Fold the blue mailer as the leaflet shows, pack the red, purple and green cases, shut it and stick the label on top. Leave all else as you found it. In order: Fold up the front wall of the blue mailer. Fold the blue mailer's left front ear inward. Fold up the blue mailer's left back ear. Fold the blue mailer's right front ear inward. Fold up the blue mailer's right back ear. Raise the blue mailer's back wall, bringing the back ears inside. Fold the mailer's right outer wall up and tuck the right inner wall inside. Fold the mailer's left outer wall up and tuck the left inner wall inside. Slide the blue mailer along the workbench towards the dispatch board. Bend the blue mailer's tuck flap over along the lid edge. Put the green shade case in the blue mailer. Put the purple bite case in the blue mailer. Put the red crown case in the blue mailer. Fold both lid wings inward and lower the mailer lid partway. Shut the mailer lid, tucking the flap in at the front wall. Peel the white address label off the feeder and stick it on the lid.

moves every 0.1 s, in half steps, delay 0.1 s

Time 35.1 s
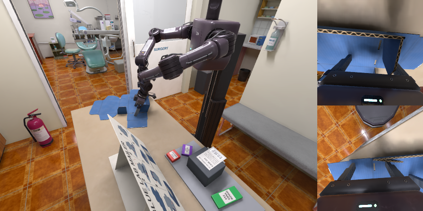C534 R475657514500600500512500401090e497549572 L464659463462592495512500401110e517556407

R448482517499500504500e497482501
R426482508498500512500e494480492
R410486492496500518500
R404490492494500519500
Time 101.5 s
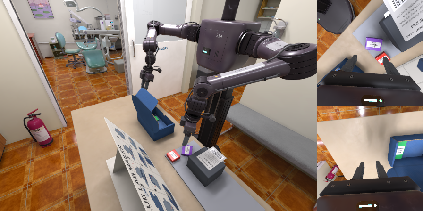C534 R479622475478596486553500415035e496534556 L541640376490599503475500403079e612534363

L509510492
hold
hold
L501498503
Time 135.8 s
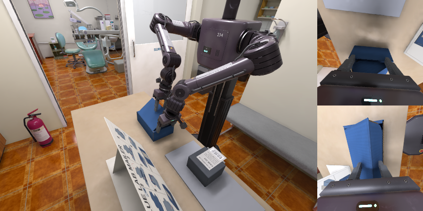C534 R507629425484598490584519551050e504522494 L515642401484595526415500447090e589534372

hold
hold
hold
R499514502492500512500
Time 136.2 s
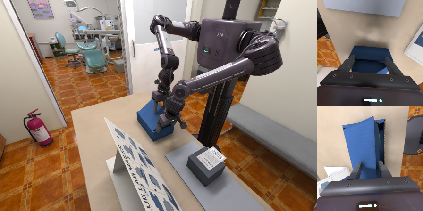C534 R506631424485598491584517551050e504524493 L515642401484595526415500447090e589534372

R505522506486502523500e501504498
R512522508486502523500e505504491
R515520511490500518500
R519522512494498511500
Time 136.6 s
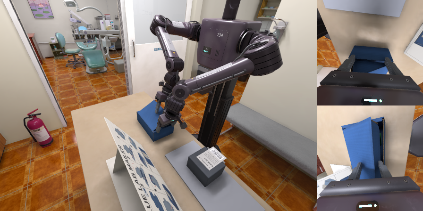C534 R509634426472594483581533549050e504524492 L515642401484595526415500447090e589534372

R522524516499500504520
R526522517504500493500
R522518516509500484500
R515516511514500477500
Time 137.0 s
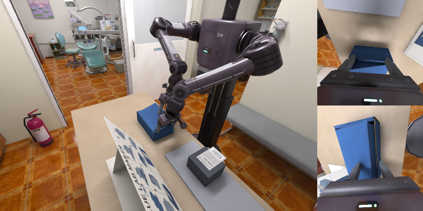C534 R514639429473595484581531549069e504527492 L515642401484595527415500447090e589534372

R508518507514500475500
R508524507514500477500
R506528506512500481500
R505518504
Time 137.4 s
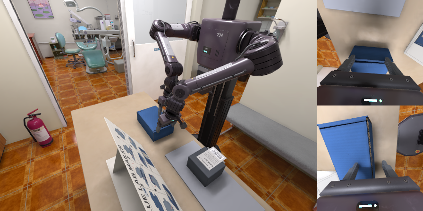C534 R516643430489599494585513551070e504531492 L515642401484595527415500447090e589534372

R503506503501500496500
hold
hold
R501478503e503482499 L503500499
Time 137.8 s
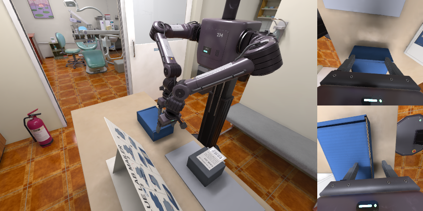C534 R516644430490599494585512551070e504531492 L515642401484595527415500447090e589534372

R499454504 L501476498494502498500
R483444514501500498500 L501442498
R468448528503500497460 L512418495495500503500
R447456542503500497460 L538428485489498509500e553454477
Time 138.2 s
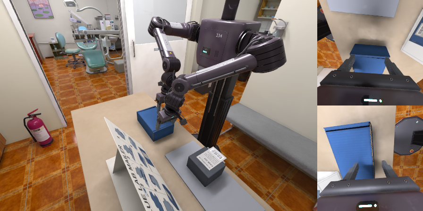C534 R512633432492600495585509551070e502524497 L516632399484596524415499448090e593528370

R429464551501500496460 L562448471481498515460e576462472
R422468555502500494500 L579474456477496518460e601486467
R420468554504500495463 L592494449475494519460e622528465
R420466552504500495500 L595500446474494521500e638542475
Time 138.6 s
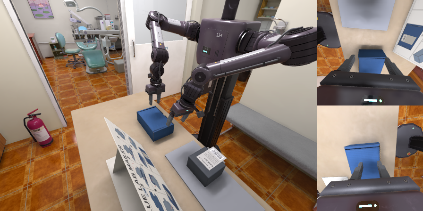C534 R495626444496600497585505552030e497518510 L532625390471595507418478447087e617526363

R422466553504500495500 L598500443472494523460e645542492
R422466555504500495500e490500543 L599496447472494523467e656546512
R426470554503502497500 L599496447472494523500
R455484536 L594496448474494521500
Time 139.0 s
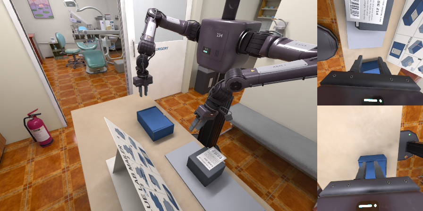C534 R477618454500600499586500551020e495516521 L554624378455588486426454451040e653536367

R486494512500500500500 L594496450474494521500e656528585
L594502448474494521500
L592508447472492521500e603482592
L576528459478494516500e541464542
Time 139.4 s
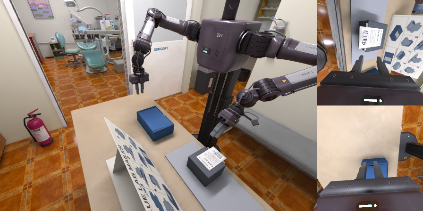C534 R476617456500600500586500551020e495516521 L575625367443575467437434459040e684537388

L558552470487498508500e490466491
L528542484494500505500e479482474
Le489498488
hold
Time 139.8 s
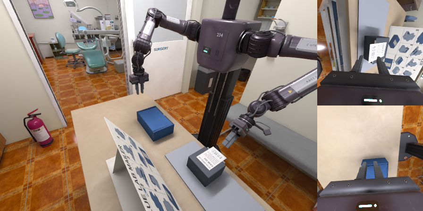C534 R475618455500600500586500551020e495516521 L582633362440571462440429462040e682532386

L503496505
L503496503
hold
hold
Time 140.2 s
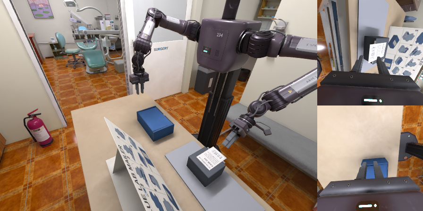C534 R475618456500600499586500551020e495516521 L583632362440571462440429462040e682532387

hold
L499498504
L499498504
L499498504
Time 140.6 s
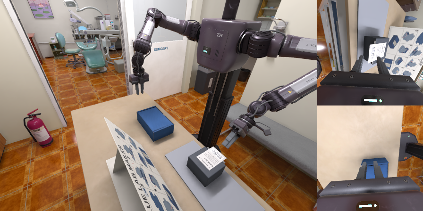C534 R475618456500600500586500551020e495516521 L582632362440571462440429462040e682533386

hold
hold
L489506496
L476516490e461510464
L471520486e458512459
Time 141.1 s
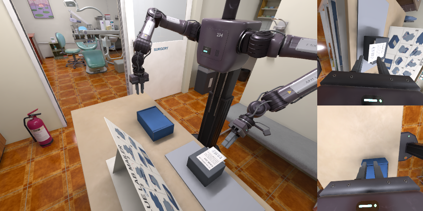C534 R475618456500600500586500551020e495516521 L581634361440571462440429462040e679534382

L473522487e460516466
L473520487
R503498505 L476516490500502500460
L487502496
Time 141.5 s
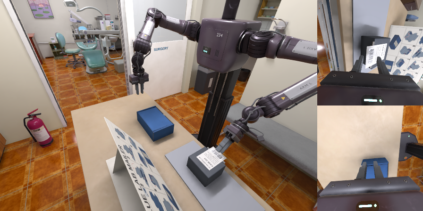C534 R475618456500600500586500551020e495516521 L574639358440571462440429462040e671537376

L497488501
L501482503
L501482503
L501490503
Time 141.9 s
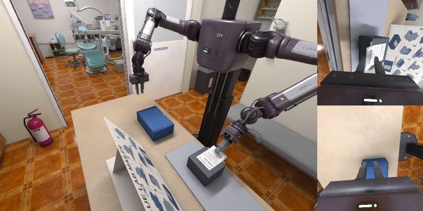C534 R475618456500600500586500551020e495515521 L573637357440571463440429462010e673536377

hold
hold
hold
hold
L503478503
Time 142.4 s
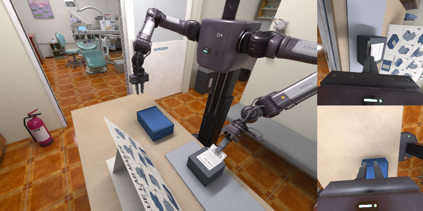C534 R475618456500600500586500551020e495516521 L573636357440570463440429463000e673536378

L503456503
L503444505
L503444505
L501446503
